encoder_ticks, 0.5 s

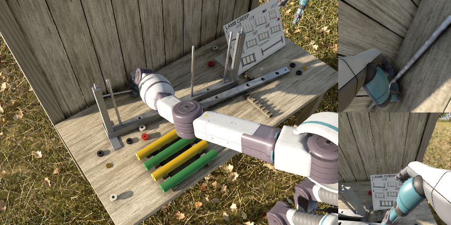R joints 130 86 -85 127 74 -66 79, 638 -362 432, 19 42 -89, 91 -42 0, 119, tips 21 -14 152, 30 130 154, 6 130 154. L joints 102 22 -96 37 64 -31 -2, 1057 290 4, 19 38 -91, -89 45 0, 7, tips 24 -39 133, 26 -78 135, 8 -55 93. Torso joints 420. Base. Camera -1 826 1326, 49 -36 -80, -63 -78 -4
3523,3030,1085,3497,2893,1298,2951,119,21,-14,152,30,130,154,6,130,154,3204,2297,961,2472,2779,1697,2028,7,24,-39,133,26,-78,135,8,-55,93,420,0,0,2048

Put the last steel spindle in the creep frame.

3522,3030,1085,3496,2893,1299,2951,119,21,-14,152,30,130,154,6,130,155,3201,2293,962,2464,2781,1701,2023,0,24,-44,133,26,-74,136,8,-55,94,420,0,0,2048
